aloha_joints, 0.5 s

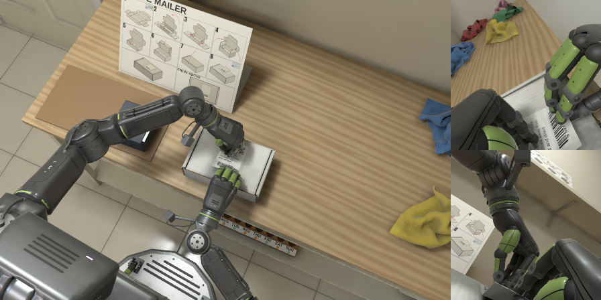R joints 16 32 -62 117 112 60 -85, 477 -71 908, 87 13 -48, 49 -4 87, 0, tips 16 34 123, 22 45 123, 4 46 125, -13 47 121, -28 49 109. L joints 64 10 -59 66 82 -71 -32, 532 -53 893, -11 -6 -99, -21 98 -4, 0, tips 15 -40 124, 21 -50 126, 4 -50 125, -12 -51 122, -28 -53 109. Torso joints 409. Base. Camera 126 -263 2058, 32 18 -93, 48 -88 0
[1.120, 0.181, -1.035, 1.156, 1.432, -1.232, -0.566, 0.00, 0.015, -0.040, 0.124, 0.021, -0.050, 0.126, 0.004, -0.050, 0.125, -0.012, -0.051, 0.122, -0.028, -0.053, 0.109, 0.285, 0.552, -1.085, 2.036, 1.958, 1.055, -1.490, 0.00, 0.016, 0.034, 0.123, 0.022, 0.045, 0.123, 0.004, 0.046, 0.125, -0.013, 0.047, 0.121, -0.028, 0.049, 0.109, 0.409, 0.000, 0.000, 0.000]

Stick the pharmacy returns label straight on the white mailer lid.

[1.105, 0.174, -1.038, 1.131, 1.426, -1.217, -0.589, 0.00, 0.016, -0.054, 0.119, 0.020, -0.042, 0.122, 0.004, -0.048, 0.123, -0.012, -0.051, 0.122, -0.028, -0.052, 0.109, 0.288, 0.552, -1.083, 2.034, 1.961, 1.053, -1.489, 0.00, 0.017, 0.043, 0.120, 0.020, 0.039, 0.121, 0.005, 0.043, 0.123, -0.013, 0.047, 0.121, -0.028, 0.049, 0.109, 0.408, 0.000, 0.000, 0.000]
